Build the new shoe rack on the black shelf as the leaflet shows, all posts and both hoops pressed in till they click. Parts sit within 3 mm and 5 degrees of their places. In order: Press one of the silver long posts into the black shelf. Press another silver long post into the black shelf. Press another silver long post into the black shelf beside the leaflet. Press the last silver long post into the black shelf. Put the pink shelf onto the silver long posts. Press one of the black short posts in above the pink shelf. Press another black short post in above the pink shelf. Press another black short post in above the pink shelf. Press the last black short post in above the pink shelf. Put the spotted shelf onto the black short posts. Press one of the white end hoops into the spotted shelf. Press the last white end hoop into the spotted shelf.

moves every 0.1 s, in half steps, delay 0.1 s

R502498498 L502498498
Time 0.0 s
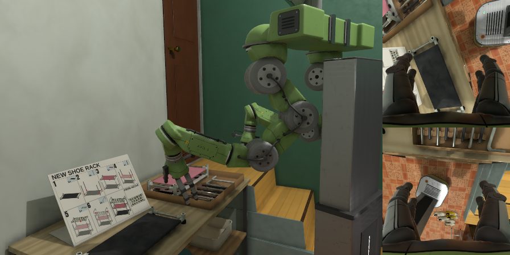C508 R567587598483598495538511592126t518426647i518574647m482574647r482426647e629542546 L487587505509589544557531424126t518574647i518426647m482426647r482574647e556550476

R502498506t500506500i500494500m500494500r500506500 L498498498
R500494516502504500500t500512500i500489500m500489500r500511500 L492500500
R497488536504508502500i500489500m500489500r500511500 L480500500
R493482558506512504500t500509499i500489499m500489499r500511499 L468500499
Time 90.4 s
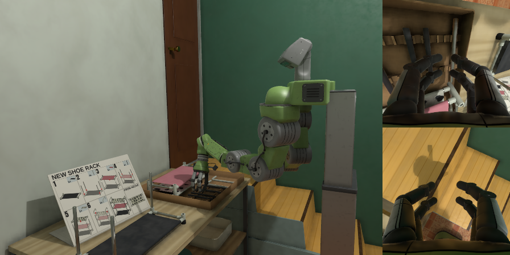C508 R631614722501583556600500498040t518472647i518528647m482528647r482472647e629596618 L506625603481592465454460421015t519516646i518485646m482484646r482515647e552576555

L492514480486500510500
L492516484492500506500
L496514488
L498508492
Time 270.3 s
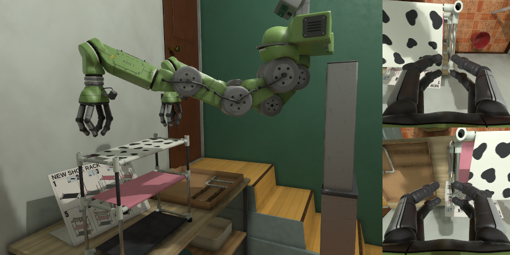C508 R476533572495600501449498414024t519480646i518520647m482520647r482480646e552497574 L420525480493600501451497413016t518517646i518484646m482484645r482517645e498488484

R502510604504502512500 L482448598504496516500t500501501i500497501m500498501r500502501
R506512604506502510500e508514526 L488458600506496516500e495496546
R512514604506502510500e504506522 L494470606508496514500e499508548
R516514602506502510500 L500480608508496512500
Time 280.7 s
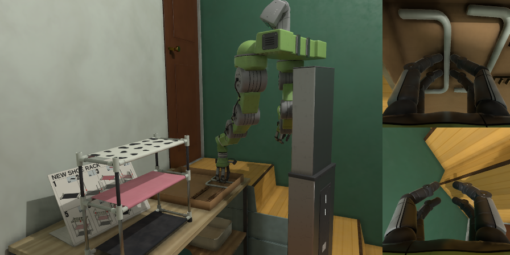C508 R663590744513587548416535459024t519480646i518520647m482520647r482480646e636550641 L547638676500600500450500414013t518515647i518486646m482486646r482515646e557547605

Lt500495500i500504500m500504500r500496500
Lt500496500i500499500m500499500r500501500
L502506498t500493497i500508497m500508497r500492497
Lt500487494i500517492m500517492r500483492
Lt500483491i500523488m500523488r500476488
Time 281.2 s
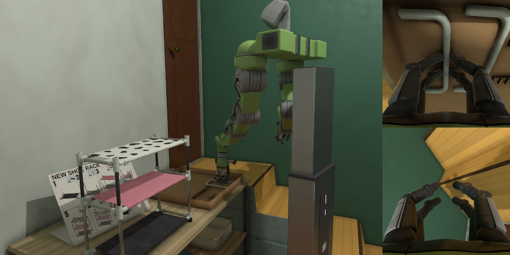C508 R663590744513587548416535459024t519480646i518520647m482520647r482480646e636550641 L547638675500600499450499414010t518513647i518487647m482487647r482513647e557547605

L502502498i500522489m500522489r500478489
L502498496t500485493
L500488496
L500474498
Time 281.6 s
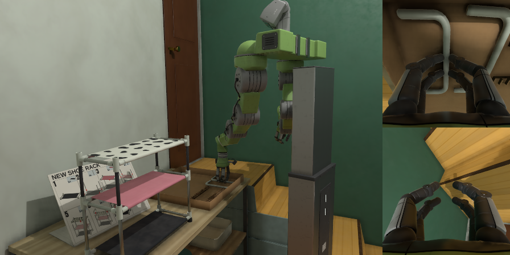C508 R663590744513587548416535459024t519480646i518520647m482520647r482480646e636550641 L547638676500600499450499414006t518511646i518489646m482489646r482511646e557547605

L500464498
L502468496
L500478498
L500490498
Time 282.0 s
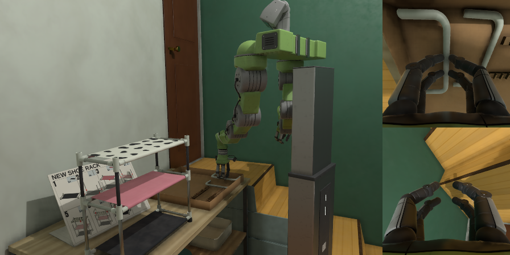C508 R663590744513587548416535459024t519480646i518520647m482520647r482480646e636550641 L547632676500600500450500414006t518511646i518489646m482489646r482511646e558547602

L500496498
hold
hold
L490492496502502502500
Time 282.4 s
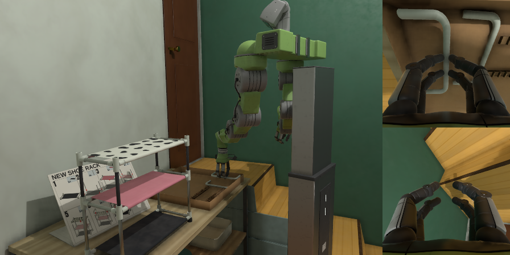C508 R663590744513587548416535459024t519480646i518520647m482520647r482480646e636550641 L547631676500600500450500413006t518511646i518489646m482489646r482511646e558546602

L478484496504504506500
L458474497506508514500
L438464497506512520500
L422454493506514526500
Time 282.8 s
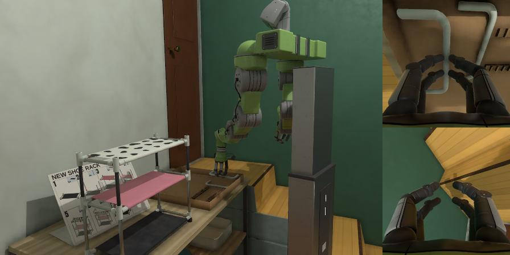C508 R663590744513587548416535459024t519480646i518520647m482520647r482480646e636550641 L542628676495600502447499415006t518511646i518489646m482489646r482511646e557547600

L412446488506514528500
L410444482503514530500
L410442476501514532500
L412442470497512534500
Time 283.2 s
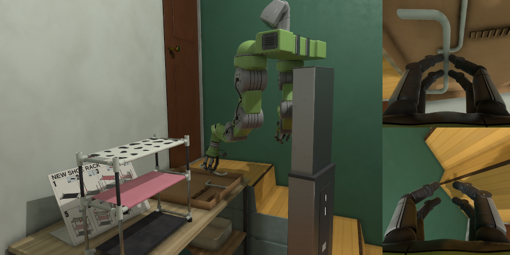C508 R662590744513587548416535459024t519480646i518520647m482520647r482480646e636550641 L524618674477597508440492421006t518511646i518489646m482489646r482511646e555549594

L415442467495510532500
L417442463493508532500
L421440459491506532500
L425438455489504530500
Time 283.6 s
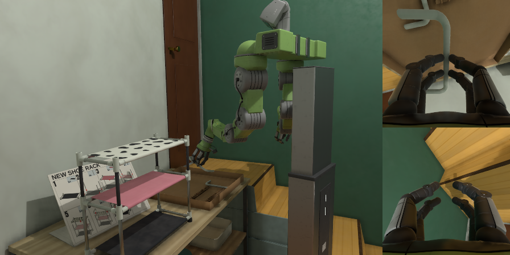C508 R663590744513587548416535459024t519480646i518520647m482520647r482480646e636550641 L505605668456589508437476426006t518511646i518489646m482489646r482511646e554550588

L427436449487502530500
L431436445486502528500
L435436443484500528500
L439432439482498528500
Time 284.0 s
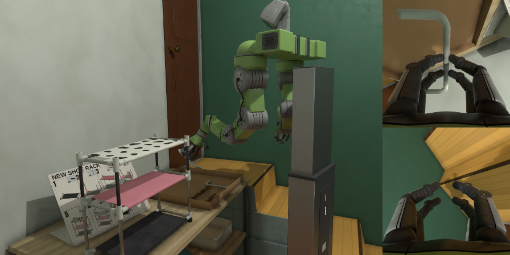C508 R663590744513587548416535459024t519480646i518520647m482520647r482480646e636550641 L489592658439579503442457431006t518511646i518489646m482489646r482511646e553550584

L443434435482496526500
L447432433482494526500
L451434429480494524500
L455432425478492522500
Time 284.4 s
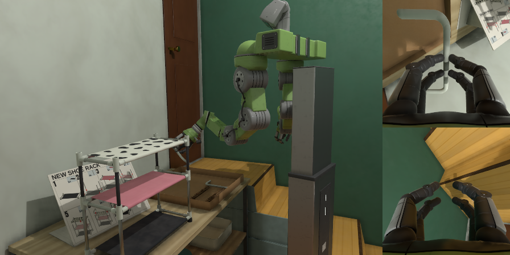C508 R663590744513587548416535459024t519480646i518520647m482520647r482480646e636550641 L476578645425566492453439436006t518511646i518489646m482489646r482511646e553550580

L459432423478490522500
L467430421478488522500e498504486
L473432420476486520500e498504486
L477434418476484516500e498502488
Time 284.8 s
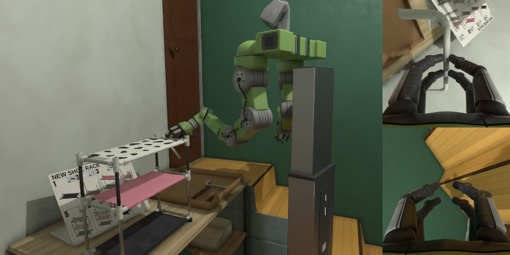C508 R663590744513587548416535459024t519480646i518520647m482520647r482480646e636550641 L468563629417552478467423445006t518511646i518489646m482489646r482511646e553551576

L481432416476482516500e498498486
L487434414474482514500e498498486
L493434414474480514500e500500488
L501436414476478512500
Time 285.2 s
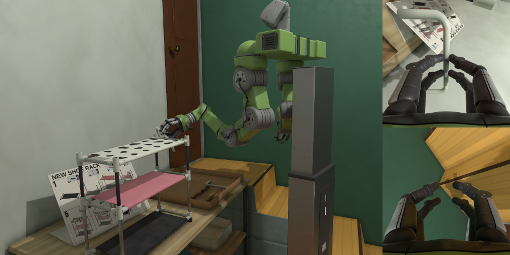C508 R663590744513587548416535459024t519480646i518520647m482520647r482480646e636550641 L463549611416537460481412457006t518511646i518489646m482489646r482511646e552551573

L506438412476476510500
L512438410474476508500
L518438410474474508500
L526442412474472506500
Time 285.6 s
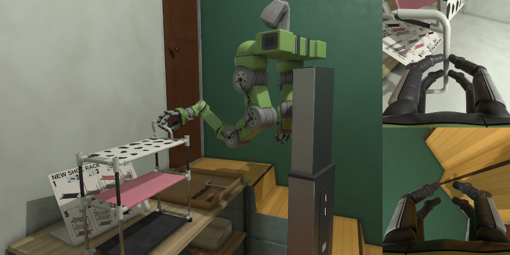C508 R662590744513587548416535459024t519480646i518520647m482520647r482480646e636550641 L464535593422523442493404472006t518511646i518489646m482489646r482511646e553550570

L531446417476470504500
L535452421476470500500
L537458423476470498500
L533470435480474500500
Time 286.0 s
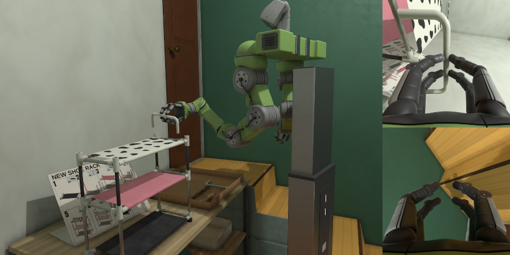C508 R662590744513587548416535459024t519480646i518520647m482520647r482480646e636550641 L471523575435509425499401488006t518511646i518489646m482489646r482511646e554550566

L527482450486478500500
L519492468492486500500
L510498482
L504502492498498500500
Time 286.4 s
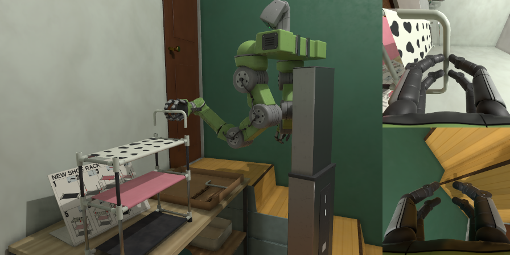C508 R662590744513587548416535459024t519480646i518520647m482520647r482480646e636550641 L477518564447501415499400499006t518511646i518489646m482489646r482511646e555550564

hold
hold
hold
hold
hold
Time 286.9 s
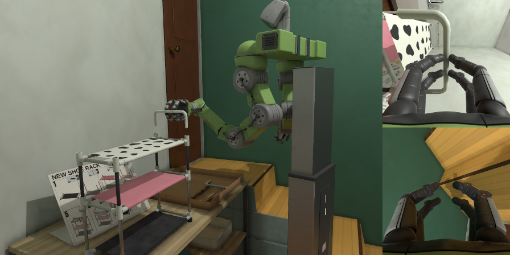C508 R662590744513587548416535459024t519480646i518520647m482520647r482480646e636550641 L477519563448500415499400500006t518511646i518489646m482489646r482511646e555550563

L502500498
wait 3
L500508496
L500516494498498500500
L500524492
L502528494
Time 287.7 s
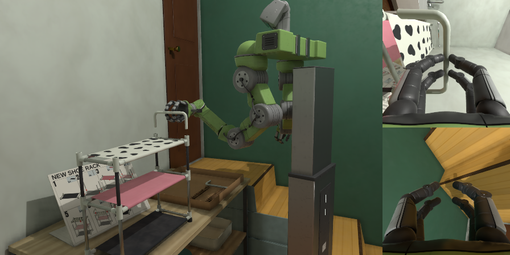C508 R662590744513587548416535459024t519480646i518520647m482520647r482480646e636550641 L477520563448500415499400501006t518511646i518489646m482489646r482511646e555551563

L502524494
L502518496
L500514496
L500514498
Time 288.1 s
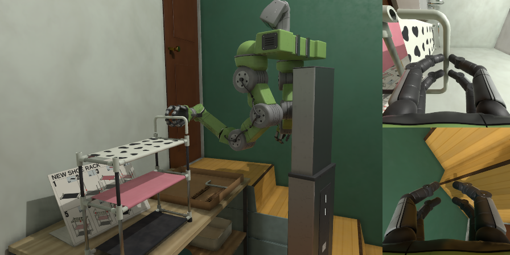C508 R662590744513587548416535459024t519480646i518520647m482520647r482480646e636550641 L477525563448499414499400501006t518511646i518489646m482489646r482511646e557552561

L500514498
L500514498
L500514496
L502510496
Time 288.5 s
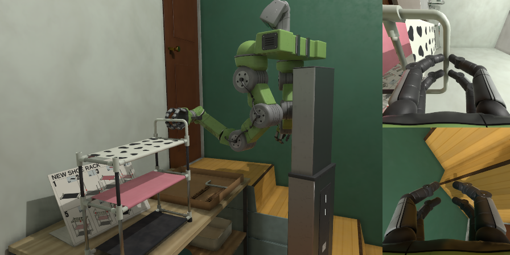C508 R662590744513587548416535459024t519480646i518520647m482520647r482480646e636550641 L477528563448499414499400501006t518511646i518489646m482489646r482511646e557553561

L502506496
hold
hold
hold
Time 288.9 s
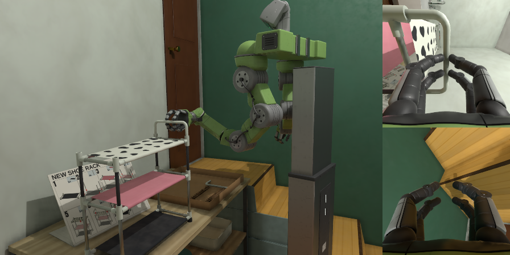C508 R662590744513587548416535459024t519480646i518520647m482520647r482480646e636550641 L477530563448499414499400501006t518511646i518489646m482489646r482511646e557554561

L500504498t500477488i500533480m500533480r500467480
L500512498t500468479i500544466m500544466r500456466
L502520496t500467478i500545464m500545464r500455464
L502526496
L500534498i500544466m500543466
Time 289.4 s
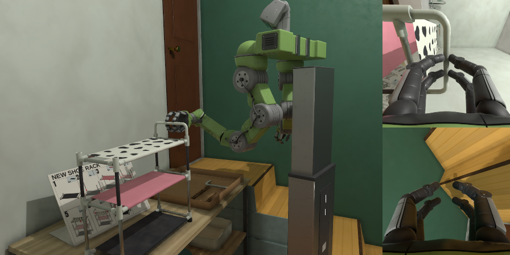C508 R662590744513587548416535459024t519480646i518520647m482520647r482480646e636550641 L477532563449499414500400501005t518511646i518490645m482490645r482511646e558554560

L498542496500500498500t500465477
L498544496
L496544496
L496532496t501458474i500536468m500536468
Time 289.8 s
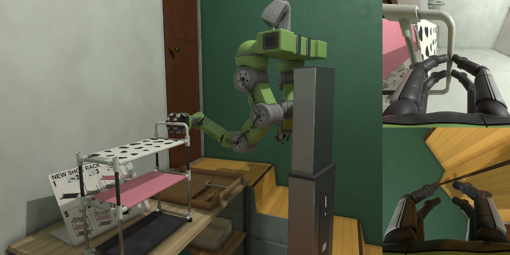C508 R663590744512587548416535459024t519480646i518520647m482520647r482480646e636550641 L478534563449497414502400502005t518518647i518497644m482497644r482518646e558555560

L496518496
L496504496
L496490496
L498484496
